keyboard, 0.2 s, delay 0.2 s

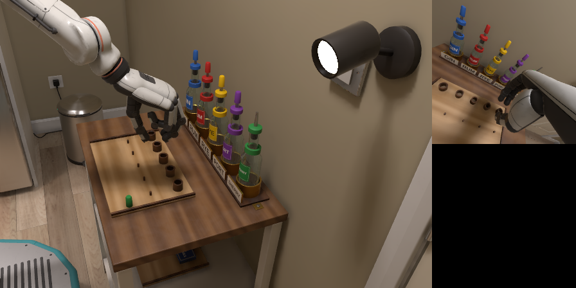R -126 533 818, 1 100 0, 96 -1 27, 29, tips 21 41 176, 34 91 178, 9 91 177, -14 57 94, -30 56 84. Base. Camera 690, 3 56 83, 100 -5 0

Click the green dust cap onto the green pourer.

> a9 f11 s18 q3 x1
